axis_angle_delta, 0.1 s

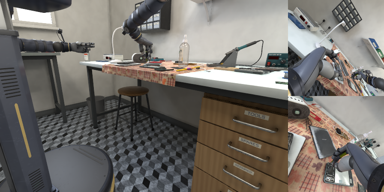R 586 -165 822, 15 -5 -99, 90 -40 16, 3, tips 15 38 124, 25 57 125, 6 55 125, -10 43 56, -22 42 51. L 471 229 904, 29 -96 0, -96 -29 0, 35, tips 15 -22 124, 24 -72 125, 6 -72 125, -10 -40 66, -22 -39 59. Base. Camera -283 -670 856, 82 49 -29, 52 -86 0

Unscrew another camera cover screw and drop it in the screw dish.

right position: 0.2 0.1 -0.1; rotation: -0.05 -0.01 -1.00 7.3; gripper: 0.0; thumb: 0.1 0.8 -0.3; index: -0.2 -0.8 -0.3; middle: 0.0 -0.3 -0.1; ring: 0.0 0.0 0.0; little: 0.1 -0.1 0.1
left position: 0.0 0.0 0.0; gripper: 3.5; thumb: 0.0 0.0 0.0; index: 0.0 0.0 0.0; middle: 0.0 0.0 0.0; ring: 0.0 0.0 0.0; little: 0.0 0.0 -0.1
base: 0.0 0.0 0.0
